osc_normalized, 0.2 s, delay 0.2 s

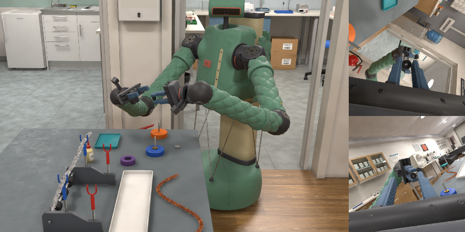R 908 290 176, 8 93 36, 96 3 -29, 45. L 918 395 174, 27 -92 -27, 31 -18 93, 21. Camera 1857 1546 654, -63 -69 -35, -74 67 1

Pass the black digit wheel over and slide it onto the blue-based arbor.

[0.002, -0.062, -0.006, -0.008, -0.006, -0.003, 0.19, 0.060, 0.065, -0.040, 0.209, 0.041, 0.046, 1.00]
